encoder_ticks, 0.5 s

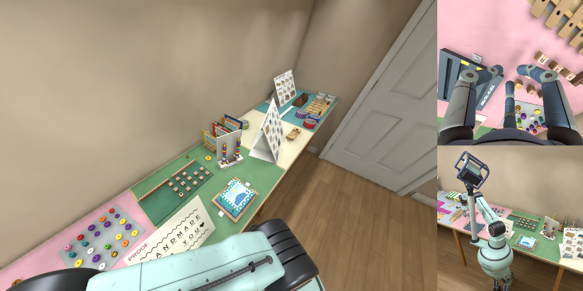R joints -63 59 60 -6 58 66, 284 592 78, 0 1 -100, 100 0 0, 29, tips 0 -23 147, 19 11 146, -20 11 147. Torso joints 302. Base. Camera 27 149 741, 51 -54 -67, -73 -69 0
1329,2714,2733,1978,2709,2800,29,0,-23,147,19,11,146,-20,11,147,302,0,0,2048

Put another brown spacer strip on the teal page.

1328,2714,2734,1977,2709,2801,29,0,-22,147,19,11,146,-20,11,147,302,-1,77,2046
